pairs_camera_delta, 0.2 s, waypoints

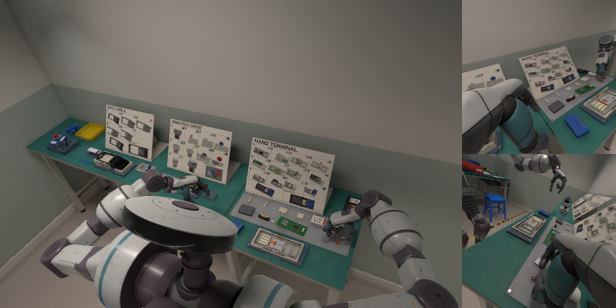R 467 371 1377, 3 87 50, -91 -18 37, 5, tips 24 40 133, 26 76 135, 9 54 93. L -139 210 1468, 48 76 43, -65 64 -41, 33, tips 21 -21 153, 22 -95 155, 9 -54 92. Base. Camera 1259, -13 -75 -64

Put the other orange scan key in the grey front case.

R: position x=+2 y=+5 z=+3 rotation rx=-0.2 ry=+0.2 rz=-0.4 grip=-1 thumb thumb_x=+0 thumb_y=+0 thumb_z=+0 index index_x=+0 index_y=+0 index_z=+0 middle middle_x=+0 middle_y=+0 middle_z=+0 | L: position x=+0 y=+0 z=+0 grip=+1 thumb thumb_x=+0 thumb_y=+0 thumb_z=+0 index index_x=-1 index_y=+0 index_z=+0 middle middle_x=+0 middle_y=+0 middle_z=+0 | base forward=+0 left=+0 turn_left=+0.0
